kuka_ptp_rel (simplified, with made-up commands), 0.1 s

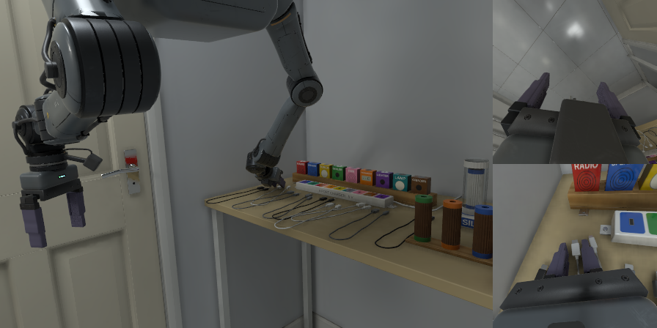R joints 1 43 -41 58 26 -56 -80, 347 -659 22, 16 -80 -57, -98 -19 0, 27. L joints -48 5 -6 134 15 -85 23, 160 241 143, 0 0 -100, 50 -87 0, 94. Torso joints 669. Base. Camera -570 451 375, 69 -70 -18, -72 -70 -6

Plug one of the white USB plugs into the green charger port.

R: PTP_REL {A1 0.11, A2 -0.09, A3 -0.07, A4 -0.23, A5 -0.01, A6 0.11, A7 0.03}
R: GRIP(0.3)
